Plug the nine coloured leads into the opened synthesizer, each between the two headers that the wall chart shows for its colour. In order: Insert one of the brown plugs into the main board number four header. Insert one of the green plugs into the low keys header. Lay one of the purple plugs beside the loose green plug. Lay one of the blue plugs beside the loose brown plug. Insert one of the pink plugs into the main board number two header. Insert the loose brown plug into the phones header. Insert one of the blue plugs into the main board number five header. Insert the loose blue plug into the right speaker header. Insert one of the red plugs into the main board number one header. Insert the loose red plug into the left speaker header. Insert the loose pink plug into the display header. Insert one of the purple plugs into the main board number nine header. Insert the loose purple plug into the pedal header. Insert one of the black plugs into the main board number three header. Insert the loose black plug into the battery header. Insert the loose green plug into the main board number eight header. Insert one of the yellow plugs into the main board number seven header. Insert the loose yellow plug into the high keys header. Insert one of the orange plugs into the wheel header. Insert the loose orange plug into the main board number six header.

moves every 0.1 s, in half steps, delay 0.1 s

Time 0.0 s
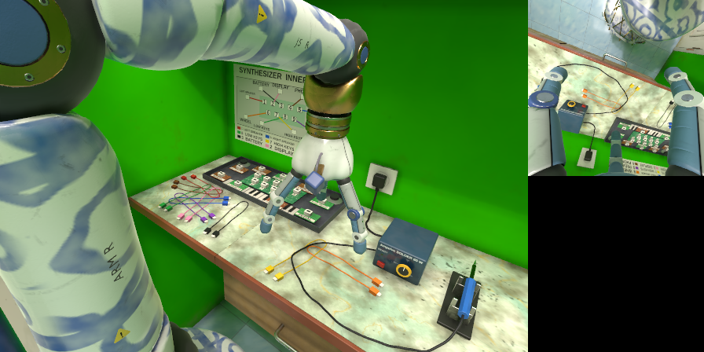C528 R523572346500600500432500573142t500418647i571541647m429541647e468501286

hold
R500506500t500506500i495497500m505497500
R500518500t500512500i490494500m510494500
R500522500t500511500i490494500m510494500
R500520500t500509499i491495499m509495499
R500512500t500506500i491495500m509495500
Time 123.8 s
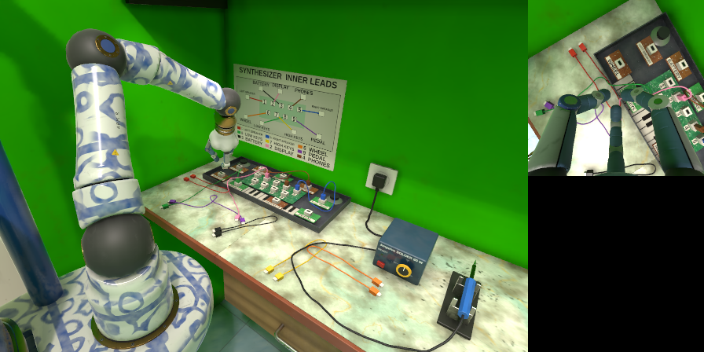C528 R465607476485589543596524486020t500482646i515508647m484509646e424519395

R381522542490530543500
R396530537489532545500e480526524
R418540530487532544500
R452544518487528538500
R482544508490522531500
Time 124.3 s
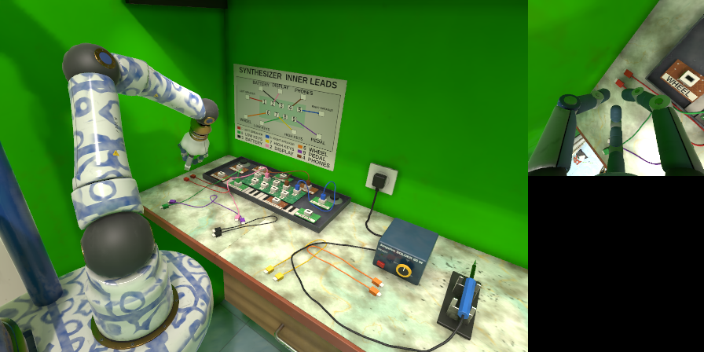C528 R437615485463583541572553456021t500481647i516509647m484509646e417525400

R497534501494516521500
R503522499495510513500
R503510499497504507500
hold
hold
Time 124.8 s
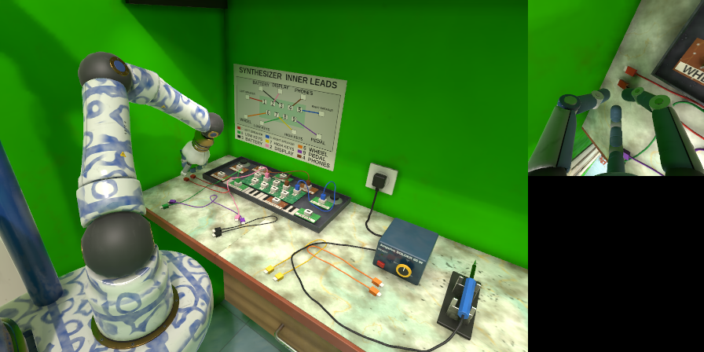C528 R436621486456580541558560446021t500481647i516509647m484509646e420529406

hold
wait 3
R495510509500502500500
R491524518500504500500
R487532523501504498500
R486534520501504498500
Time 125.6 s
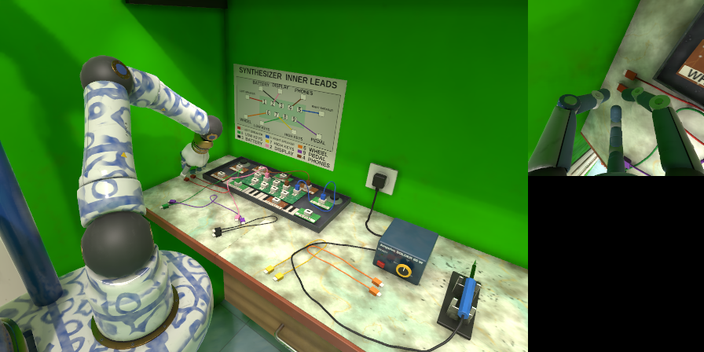C528 R435625488456580542558560445021t500481647i516509647m484509646e420531407

R488530515500504500500e486522514
R491520507
R492512499
R494508493
R495504492
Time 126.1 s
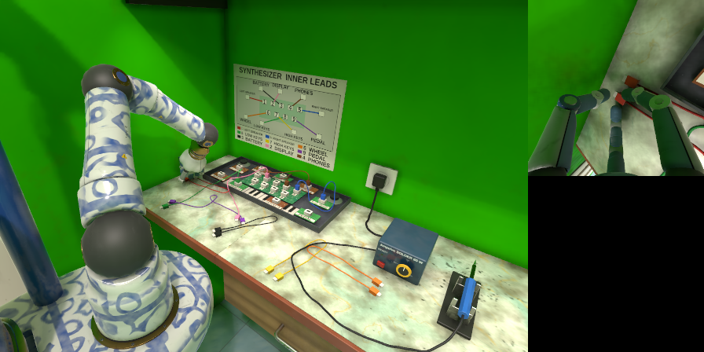C528 R432631491457580542557560444021t500481647i516509646m484509646e418535410

R495500492
R495498492
R495500492502500501500
R495502490507492509500
R496500488513482516500
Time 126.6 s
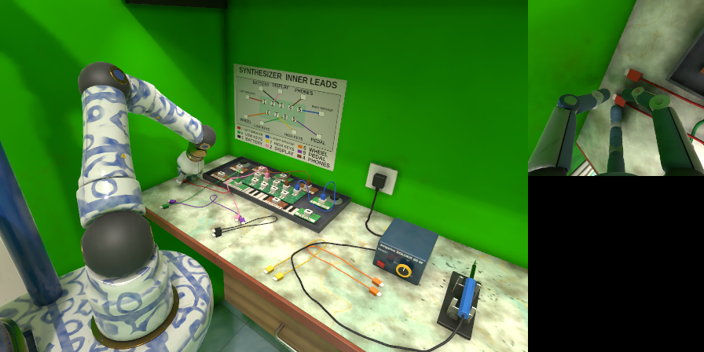C528 R430631488456579543556561445021t500481647i516509646m484509646e417534409

R500500489518476520500
R500502489517478522500
R502504494509486514500
R502508501
hold
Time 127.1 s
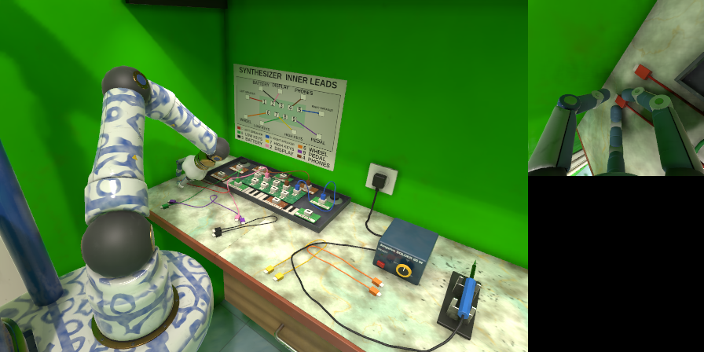C528 R429632486439566543554575462021t500481647i516509647m484509646e426536413

hold
hold
R500498500m500501501
R502492501500498500500
R504492501502488501500m500501501e503510508
R508496501502478501500t500503500i498499500m503499500
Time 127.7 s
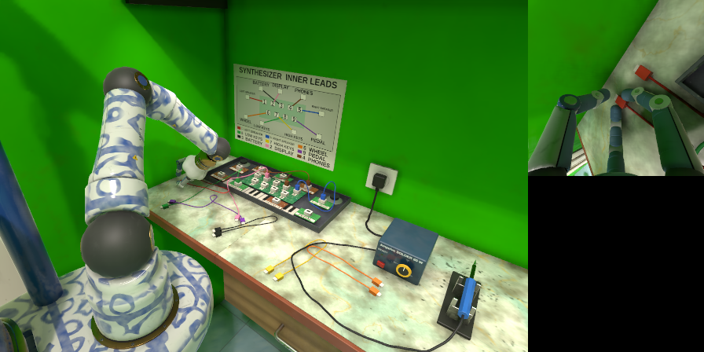C528 R429631487438566542555575463021t500481647i516509646m484509647e427537414

R506506500500482500500t500505500i496498500m505497500
R503512499t500505500m505497499
R500512500t500501500i499500500m502499499
Rt500502498i495498497m506498497
Rt500507496i489496494m511496494
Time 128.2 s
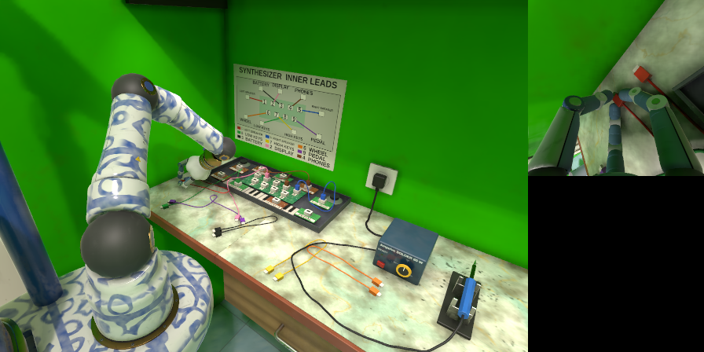C528 R431633486434566536558575469013t500486646i514505646m487505646e429541417

Rt500512494i483493491m517493490
Ri484494491m517493490
Rt500505497
R500500500
Rt500502499m517496491
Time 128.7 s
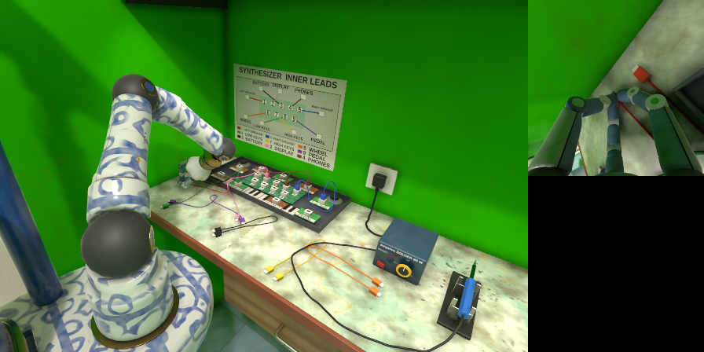C528 R430633486434566536558575469004t500495642i512503644m488502645e429541417

Rt500502499
Ri484496492
R500498500t500503498i484496491m518496490
R500484500502498494500i483496491
R501464498507494488500
R504440495511490476500
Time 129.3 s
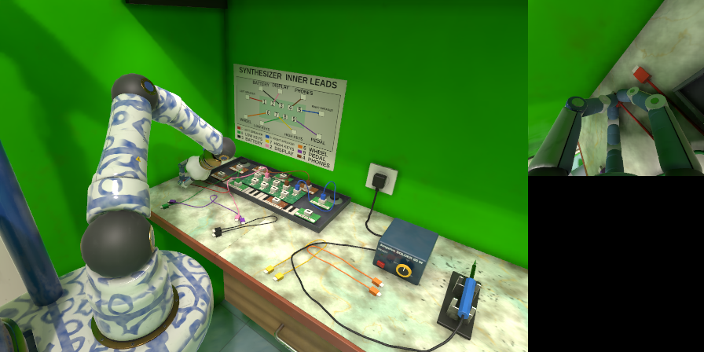C528 R430632487435566536559575470004t500495642i512502644m488502645e428540416

R514426491515486467500e468444449
R542430475518480458500m519496490e474444445
R573446462519474450500e486450447
R598468452519472445500e496458455
R610484444517472444500e502464462
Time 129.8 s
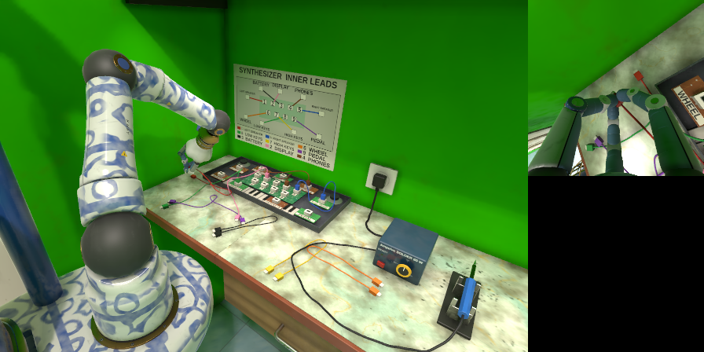C528 R440616482453579539583554491004t500495642i512502644m488502645e423526404

R615492441516472446500e506472468
R617494447515472446500
R615492463513470445500m519497490
R610486482512470442500
R595472522510470442500e495506507
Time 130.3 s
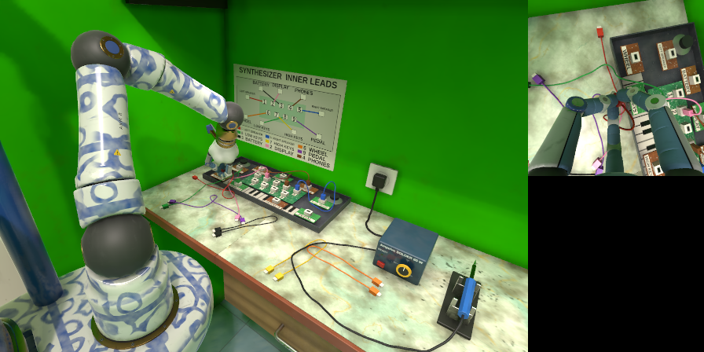C528 R471613468484588544598507521004t500495641i512502644m488502645e426519395

R578462558505472444500
R566466590503472443500
R562478601501472442500
R548514587498474445500t500502499
R531550564497476447500i482496490e477560549
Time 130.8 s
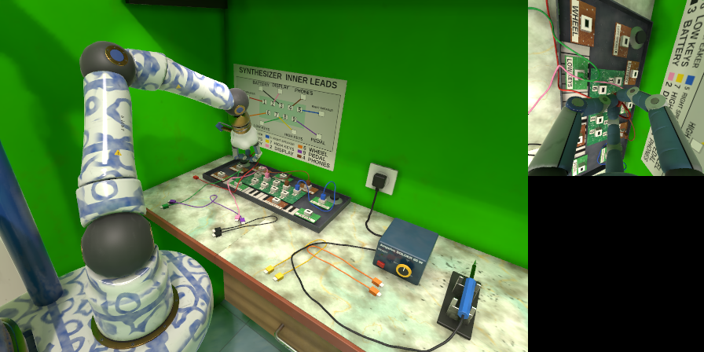C528 R493606484517586548579459545004t500495641i512502644m488502645e424525403

R517568532498480454500e474546533
R505570510497484464500t500505498i482494491m519495490
R500554500497490475500
R499536497499494485500
R498518499m519494490
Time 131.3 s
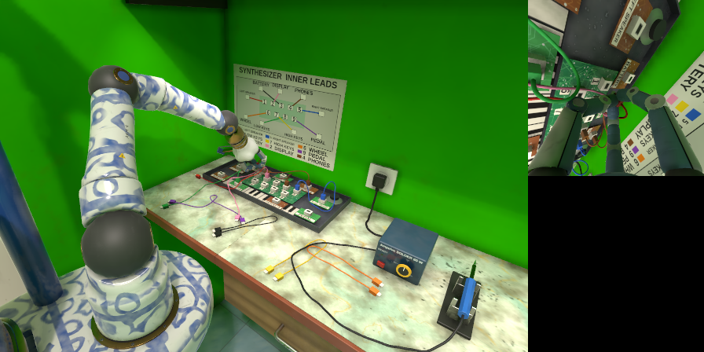C528 R498620493539578549551438559004t500495642i512502645m488502645e420536412

R501506498t500505497
Ri481494489m520494489
hold
hold
hold
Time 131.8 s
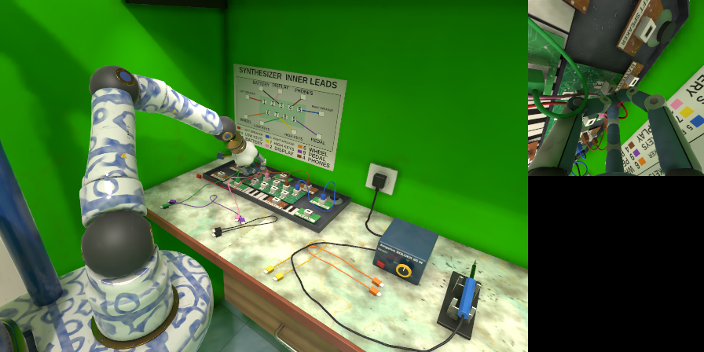C528 R498623493540577550549436559004t500495642i512502645m488501645e421536412

hold
hold
hold
hold
R497502501497500501500
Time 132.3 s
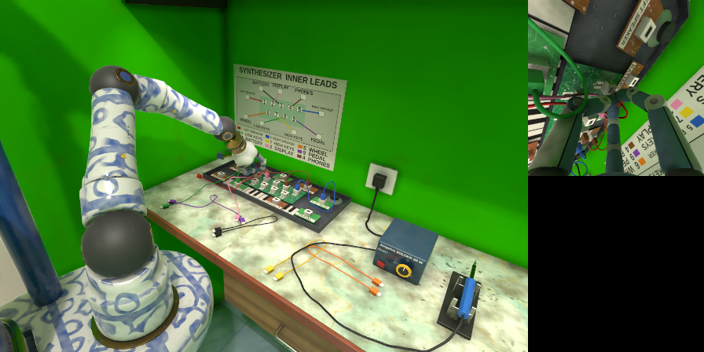C528 R498623493540577550549436559004t500495642i512502645m488501645e421536412

R497506501494498504500
R499508502
R506506502
R502506501
R500508500
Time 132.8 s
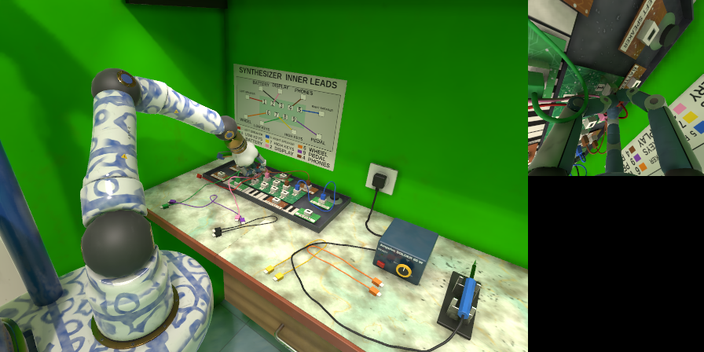C528 R498624493538579548549439561003t500496642i512502645m488501645e421538413

R500510500
R502512501i481494490
R501512503
hold
hold
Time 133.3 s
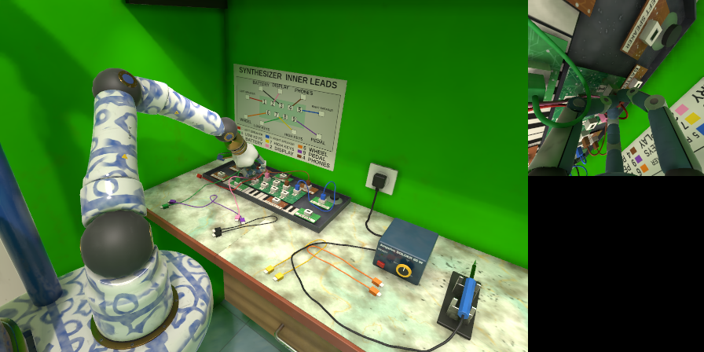C528 R498625493538579548549438561003t500497641i512503645m488501645e421538413

hold
R501514503t500506497i479492488m522493487
R501520503t500507496i477491486m524492485
Rt500507496
Rt500507496
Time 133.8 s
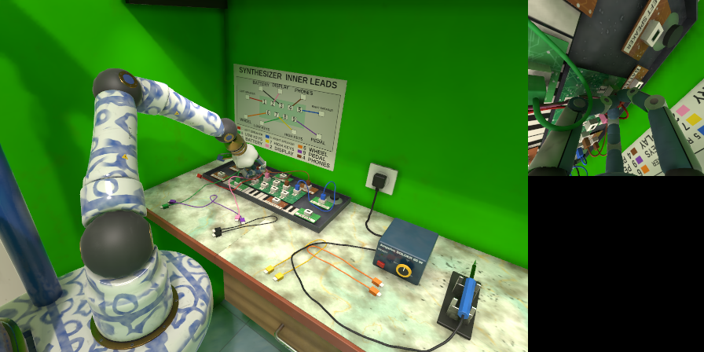C528 R497626493538579548549438561002t500497641i512503645m488502645e422538413

Ri477491485m524491484
hold
hold
hold
hold
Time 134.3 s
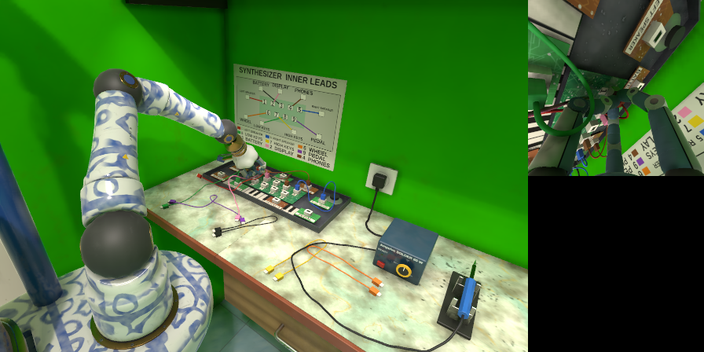C528 R497626493539579548549438561002t500497641i512503645m488502645e422538414

hold
hold
hold
hold
hold
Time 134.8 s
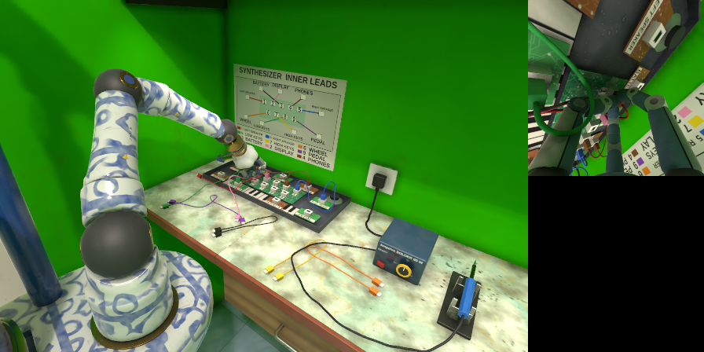C528 R497626493539579548549438561002t500497641i512503645m488502645e422538414

hold
hold
hold
hold
hold
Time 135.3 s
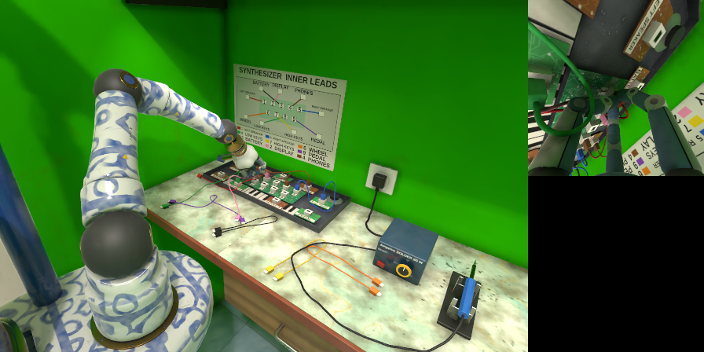C528 R497626493539579548549438561002t500497641i512503645m488502645e422538414

hold
hold
hold
hold
hold
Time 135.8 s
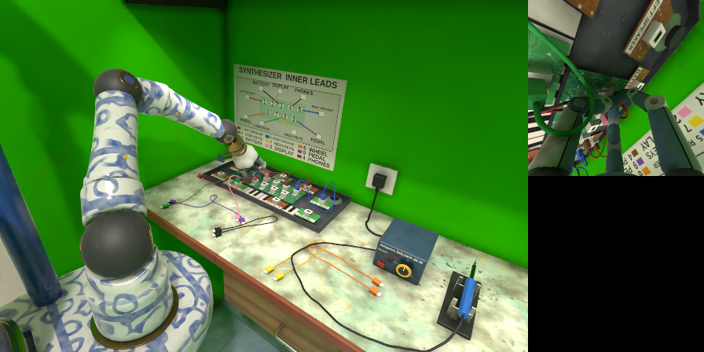C528 R497626493539579548549438561002t500497641i512503645m488502645e422538414

hold
hold
hold
hold
hold
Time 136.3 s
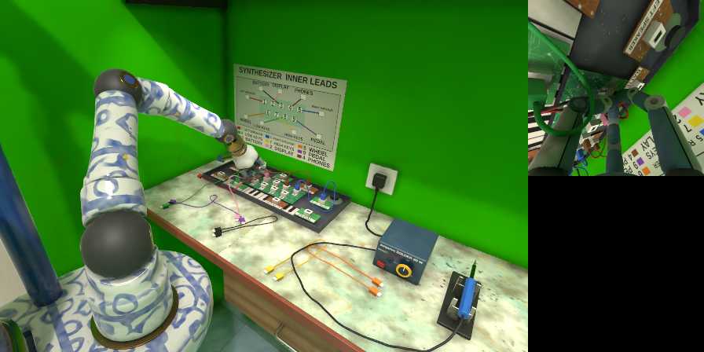C528 R497626493539579548549438561002t500497641i512503645m488502645e422538414

hold
hold
hold
hold
hold
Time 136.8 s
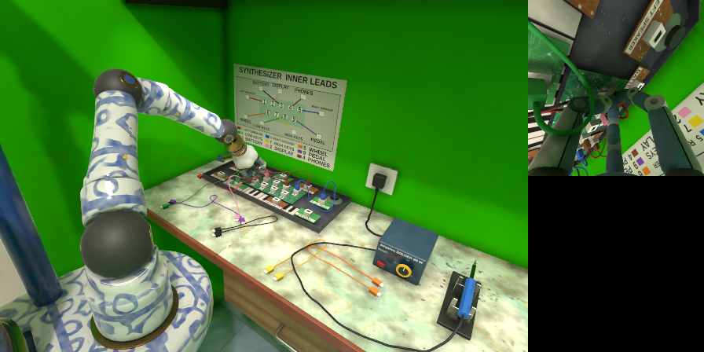C528 R497626493539579548549438561002t500497641i512503645m488502645e422538414

hold
hold
hold
hold
hold
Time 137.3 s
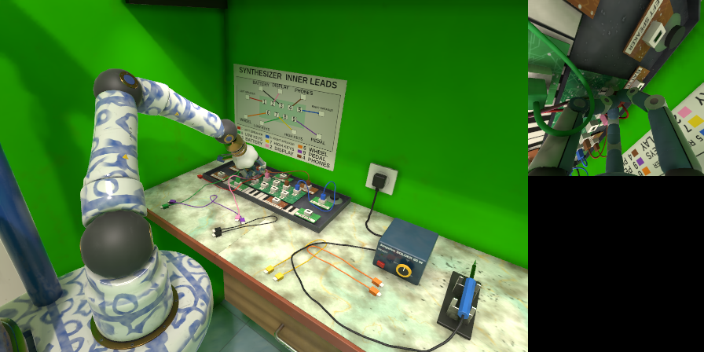C528 R497626493538579548549438561002t500497641i512503645m488502645e422538414

hold
R501506503i477491486m523490485
R500500500500500500500t500501499i484494491m517494490
R500500500t500490504i497502499m503502498
Rt500484505i505507501m495507501
Rt500483505i506508501m494508501
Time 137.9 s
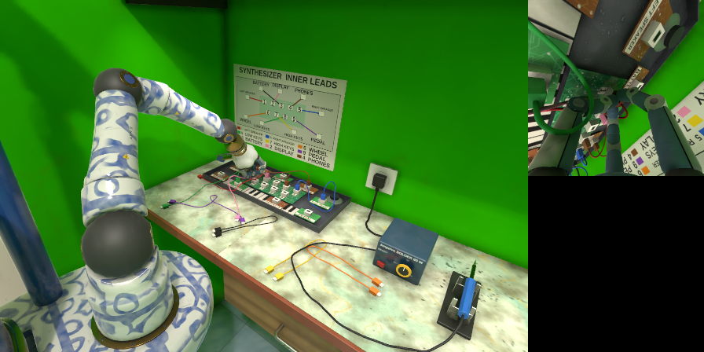C528 R497626493539579548549438561004t500495642i512503645m487501645e422538413

Rt500484505i506508502m494508502
Rt500490502i503503501m496508501
R501498498t500494501m496507501
R497490497t500495501i499499500m497506501
R496482494t500498500i498499499m499502500
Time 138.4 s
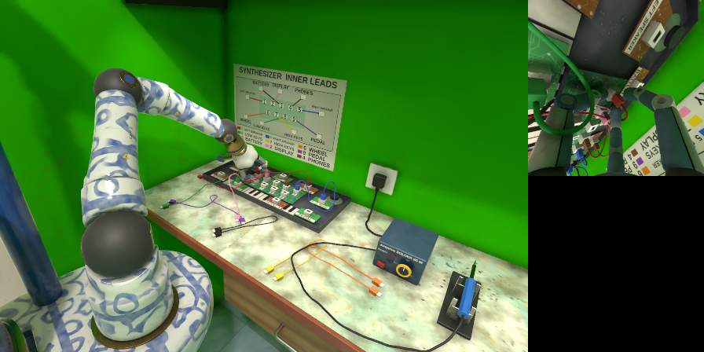C528 R497626493539579548549438561027t500478646i518511647m482511646e422538413

R494472493t500509497i490494496m509494496
R494464493t500513495i487492493m513491494
R494454493498504506500t500508497i493496496m508494496e481494488
R491446495497508514500t500497501i505503502m496501502e482498491
R482438495495514524500t500490503i513508505m488506505e488496493
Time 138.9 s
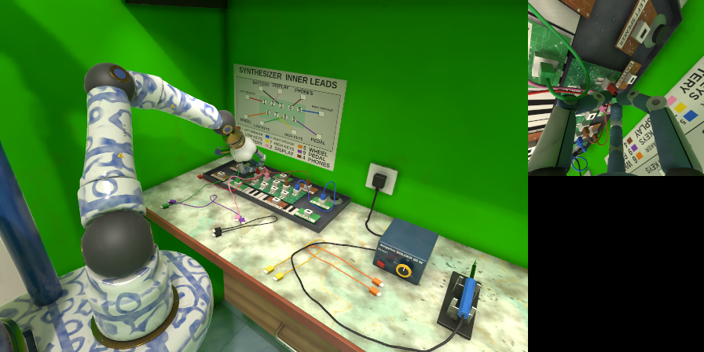C528 R496618491538579548551439561006t500486643i507504641m492506642e418535410

R472438495492520531500t500491503
R460454499489524534500i507504502m493504502
R447474503486526537500
R438490506484528537500
R435498507484528537500
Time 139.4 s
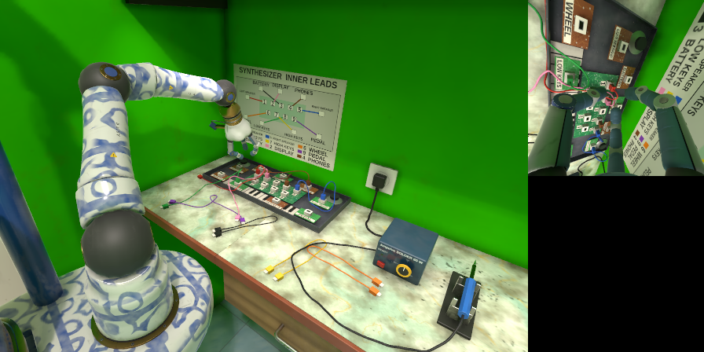C528 R486605490522591535576461553031t500476647i520512646m480512647e417535410

R432506508483528538500
R432510508483528538500
R432512508483528538500
R432514508485528539500e524524522
R436516510485528539500
